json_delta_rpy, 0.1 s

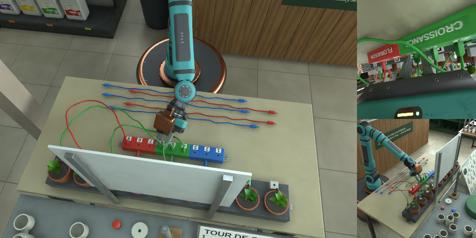R 733 46 54, 82 -29 -50, 33 94 0, 24. Camera 1138 201 1023, -48 -10 -87, -17 99 -2

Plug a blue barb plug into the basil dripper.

{"arm": {"position": {"x": -3.9, "y": 1.1, "z": 6.3}, "grip": 0.27}}
